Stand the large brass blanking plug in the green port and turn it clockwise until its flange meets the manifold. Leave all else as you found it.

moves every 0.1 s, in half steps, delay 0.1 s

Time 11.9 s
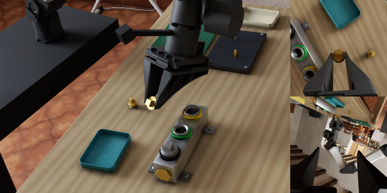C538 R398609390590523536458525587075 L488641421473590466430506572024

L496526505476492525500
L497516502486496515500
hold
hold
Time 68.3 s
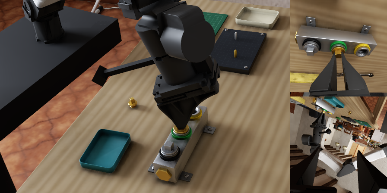C538 R398609390590523536458525587075 L501637401538592491513505599011

L507498495499558496500
L507500495499572496500
L505500494501580494500
L505502494500584493500
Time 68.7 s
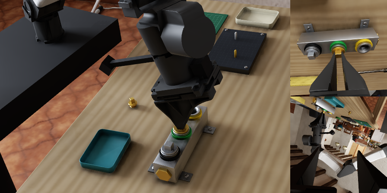C538 R398609390590524536458525587075 L501636401535592482540503591011

L505502494500586493500
L504508495501586494500
L502514496503586498500
L502518496503586498500
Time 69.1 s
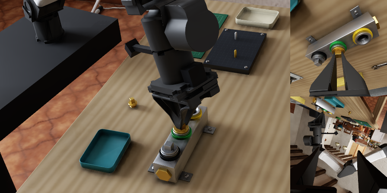C538 R398609390590523536458525587075 L501637401524592469579500561011

L502518496504588499500
L504518495504586499500
L504518495503584500500
L504514495502576499500
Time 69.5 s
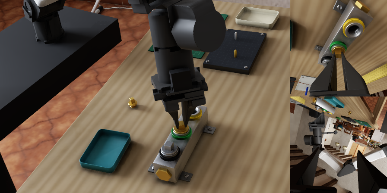C538 R398609390590523536458525587075 L500637401507593463599498515011

L501508494502562499500
L501506494500550497500
hold
L504506495
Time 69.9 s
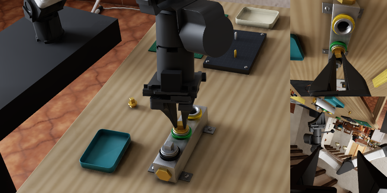C538 R398609390590523536458525587075 L500637401496593464599498485012

hold
hold
L504506495497518500527
hold
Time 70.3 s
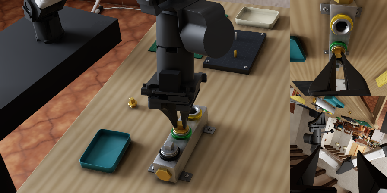C538 R398609390590523536458525587075 L500637401495593465598498480013

L502506496499512498500
L500506497500506500500
L500496503501496502510
L494476509503482500500
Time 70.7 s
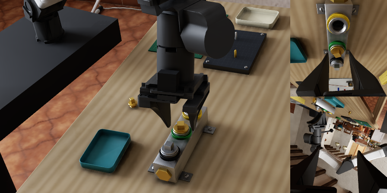C538 R398609390590523536458525587075 L500637401493593464597497474040

L485454518503470500500
L478430528502466499500
L466416539499468498500
L456416546498470497500
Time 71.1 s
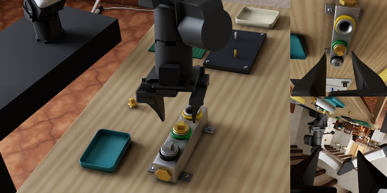C538 R398609390590523536458525587075 L498633403497594466599499487050

L452428553498470497500
L449440563499472498500
L455454561499476498500
L463464551499480498500
